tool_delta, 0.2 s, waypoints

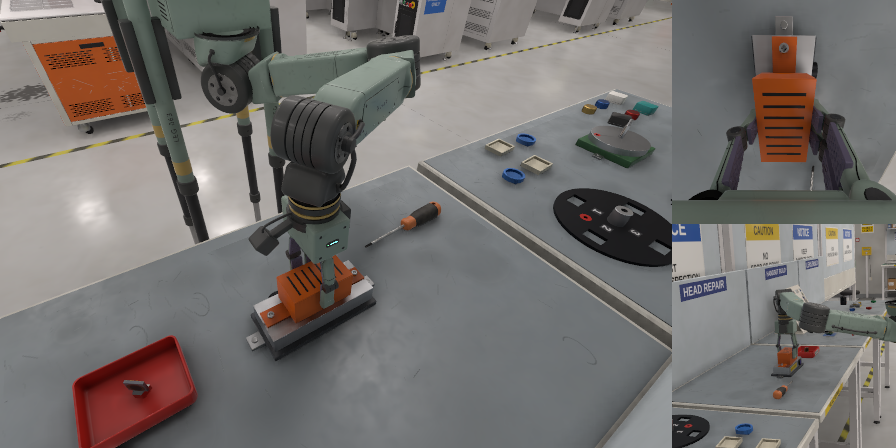R -16 422 332, 0 100 0, -56 0 83, 55. Base. Camera 499, 3 67 74, 100 -4 0

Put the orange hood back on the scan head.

R501501500500500500490 B500500500
